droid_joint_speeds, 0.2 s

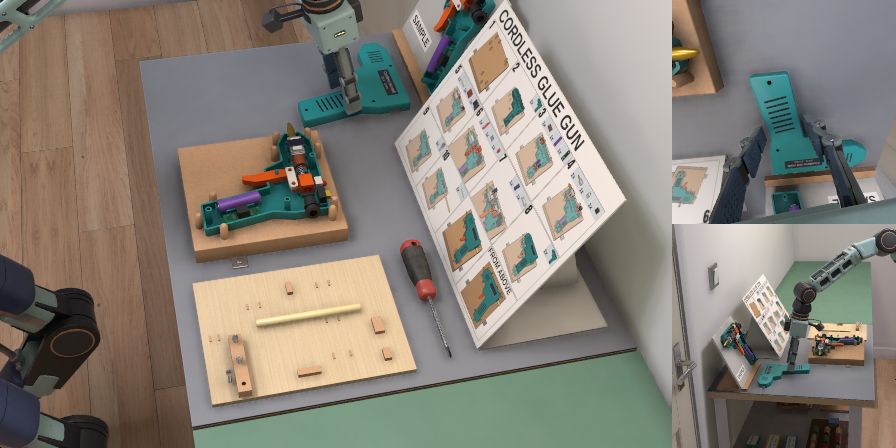R joints 1 49 27 77 -29 49 23, 659 168 861, 20 3 -98, -18 98 0, 58. Torso joints 294. Base. Camera 338 -1027 1880, 17 66 -73, 97 -23 3

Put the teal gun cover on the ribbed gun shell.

[-0.02, 0.08, -0.04, -0.01, -0.02, -0.07, 0.01, 0.58, 0.000, 0.000, 0.000, 0.00]
